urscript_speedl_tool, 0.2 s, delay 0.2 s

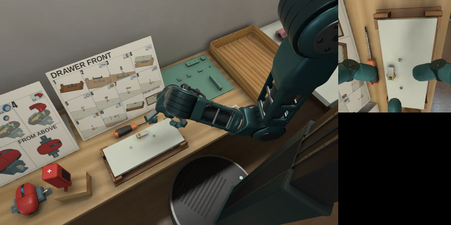R -2 660 388, -20 98 7, -5 6 -100, 51, tips 0 -34 138, 29 17 138, -29 17 139. Base. Camera 831, 2 85 53, 100 -3 0

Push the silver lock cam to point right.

speedl(in_tool([0.000, 0.000, 0.000, 0.00, 0.00, 0.00]), a=5)
rq_move(167)
set_thumb([0.000, 0.000, 0.000])
set_index([0.000, 0.000, 0.000])
set_middle([0.000, 0.000, 0.000])
set_base([0.000, 0.000, 0.00])
